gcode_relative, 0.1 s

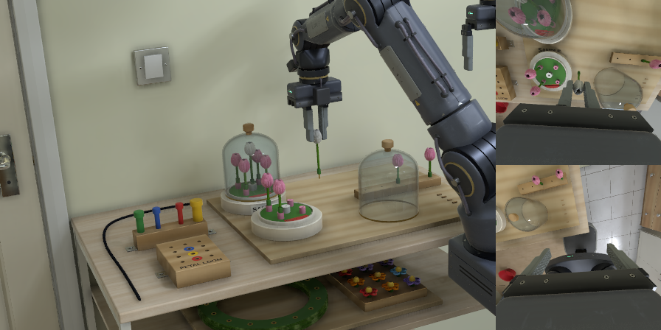R 377 -7 342, 0 0 -100, 0 -100 0, 110. L 493 357 200, 0 -1 -100, 11 -99 1, 21. Base. Camera -1097 894 673, 93 -22 -30, -25 -97 -7

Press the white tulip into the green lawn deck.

T2 G91 G1 X-10.0 Y19.8 Z-3.0 A-0.1 B0.0 C0.0 S17.3
